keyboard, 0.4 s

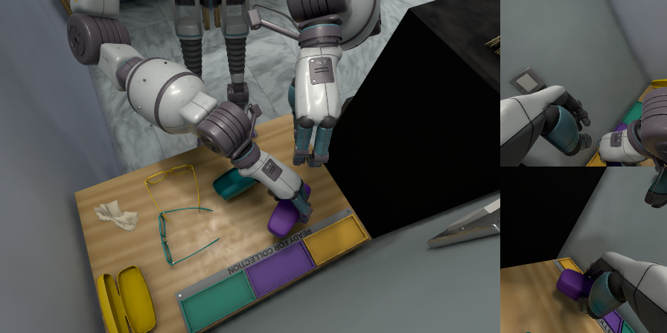R 118 637 217, 17 98 -11, 79 -20 -58, 57, tips 22 49 151, 31 128 154, 5 126 155. L 122 418 237, 8 95 -29, -7 29 95, 15, tips 21 -40 153, 34 -76 155, 9 -76 155. Base. Camera 743, 6 90 43, 100 -6 0

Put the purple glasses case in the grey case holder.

R> a9 f29 s84 e21 x15
